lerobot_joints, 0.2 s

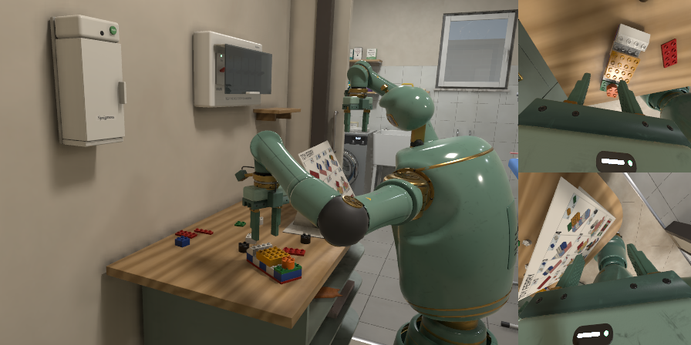R joints 166 50 -105 98 -112 152 19, 431 -273 1143, 0 0 -100, -49 -87 0, 77. L joints 113 87 -73 120 -132 138 -40, 414 422 931, 1 0 -100, -37 -93 0, 50. Torso joints 156. Base. Camera -65 1238 1276, 51 -84 -20, -85 -53 2
{"right_j1.pos": 165.6, "right_j2.pos": 49.6, "right_j3.pos": -104.7, "right_j4.pos": 97.6, "right_j5.pos": -111.7, "right_j6.pos": 151.8, "right_j7.pos": 18.5, "right_grip.pos": 70, "left_j1.pos": 113.0, "left_j2.pos": 87.5, "left_j3.pos": -73.4, "left_j4.pos": 120.0, "left_j5.pos": -131.6, "left_j6.pos": 138.2, "left_j7.pos": -40.1, "left_grip.pos": 46, "t1.pos": 156.2, "forward.pos": 0.0, "left.pos": 0.0, "turn_left.pos": 0.0}

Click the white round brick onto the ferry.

{"right_j1.pos": 165.6, "right_j2.pos": 49.5, "right_j3.pos": -104.6, "right_j4.pos": 97.7, "right_j5.pos": -111.6, "right_j6.pos": 151.9, "right_j7.pos": 18.7, "right_grip.pos": 70, "left_j1.pos": 113.0, "left_j2.pos": 87.7, "left_j3.pos": -73.4, "left_j4.pos": 120.0, "left_j5.pos": -131.5, "left_j6.pos": 138.1, "left_j7.pos": -40.2, "left_grip.pos": 46, "t1.pos": 156.1, "forward.pos": 17.1, "left.pos": -47.5, "turn_left.pos": -0.9}
